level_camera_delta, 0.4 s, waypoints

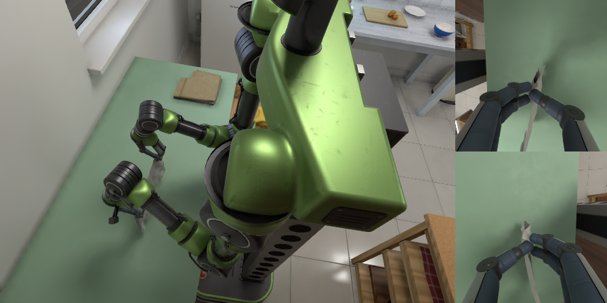R -192 881 578, 25 97 -5, 95 -26 -19, 0, tips 0 -7 142, 12 6 144, -12 6 144. L -225 881 349, 26 97 -2, -96 26 9, 0, tips 0 6 142, 12 -7 145, -12 -8 145. Base. Camera 1190, 8 82 57, 100 -9 0

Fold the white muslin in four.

R500500500t500508497i500493497m500494497 L500500500t500491496i500507497m500507497 B500500500
